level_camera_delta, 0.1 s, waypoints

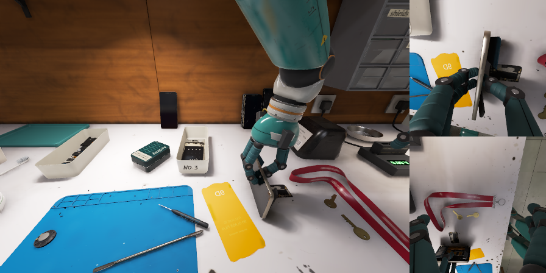R 373 154 157, 0 100 0, 6 0 -100, 126, tips 0 -90 137, 12 88 138, -12 88 138. L 121 246 265, -16 99 0, 99 16 5, 0, tips 0 9 145, 12 -5 146, -12 -7 147. Base. Head -1 29. Camera 1047, 0 48 88, 100 0 0

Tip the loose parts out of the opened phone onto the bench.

R500499500501499500500t500500500i500500500m500500500 L503501500500500509500t500490496i500509496m500507496 B500500500 E500497
